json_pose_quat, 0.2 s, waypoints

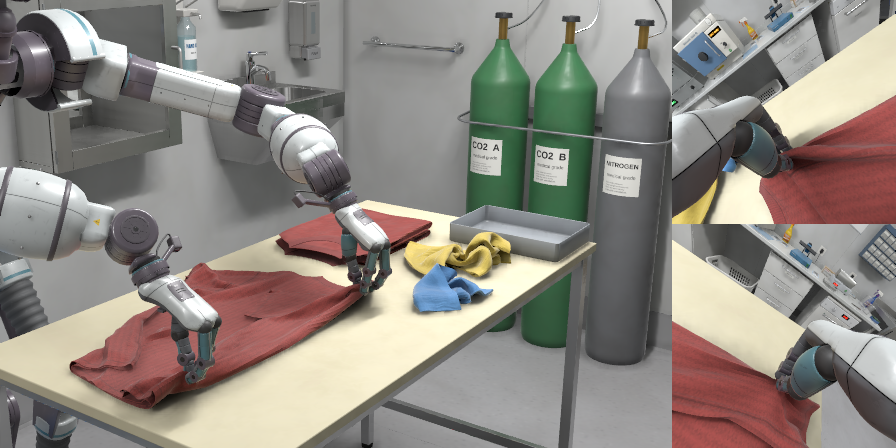R 851 -193 50, 0 0 -100, 100 0 0, 0, tips 20 47 153, 29 61 154, 6 61 153. L 851 317 49, 0 0 -100, -100 0 0, 1, tips 19 -41 154, 29 -62 155, 5 -63 156. Base. Camera 1918 -1256 764, -56 77 -29, 81 59 0
{"right": {"position": [0.851, -0.193, 0.050], "rotation": [0.001, 0.707, 0.707, 0.001], "gripper": 0.000, "thumb": [0.020, 0.047, 0.153], "index": [0.029, 0.061, 0.154], "middle": [0.006, 0.061, 0.153]}, "left": {"position": [0.851, 0.317, 0.049], "rotation": [0.000, 0.706, -0.709, -0.002], "gripper": 0.001, "thumb": [0.019, -0.041, 0.154], "index": [0.029, -0.062, 0.155], "middle": [0.005, -0.063, 0.156]}, "base": [0.000, 0.000, 0.000]}

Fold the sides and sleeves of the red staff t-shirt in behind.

{"right": {"position": [0.859, -0.189, 0.042], "rotation": [0.002, 0.706, 0.708, 0.001], "thumb": [0.024, 0.075, 0.142], "index": [0.029, 0.042, 0.146], "middle": [0.007, 0.056, 0.150]}, "left": {"position": [0.854, 0.322, 0.041], "rotation": [0.000, 0.700, -0.714, -0.002], "gripper": 0.000, "thumb": [0.024, -0.074, 0.142], "index": [0.029, -0.043, 0.147], "middle": [0.007, -0.052, 0.149]}}
